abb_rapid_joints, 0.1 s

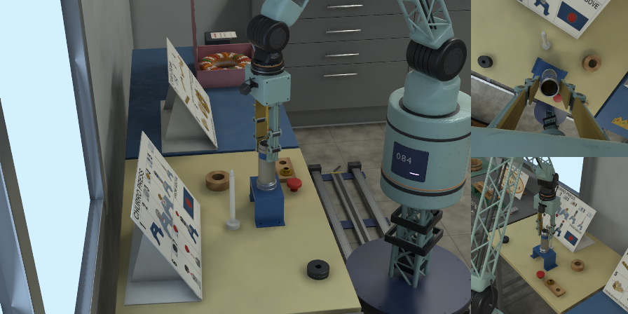R joints 18 27 115 0 38 -171, 661 -203 1052, 0 0 -100, -45 -89 0, 56. Torso joints 152. Base. Camera 2008 784 1993, -67 -55 -50, -63 78 -2
MoveAbsJ [17.8,27.5,114.9,0.0,37.5,-171.1], vmax, fine, tool0;
g_MoveTo 56.1;
Set_torso [151.9];
Set_base [0.0,0.0,0.0];

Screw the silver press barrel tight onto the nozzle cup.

MoveAbsJ [17.8,27.5,114.9,0.0,37.5,-170.7], vmax, fine, tool0;
g_MoveTo 38.1;
Set_base [0.1,0.1,0.0];
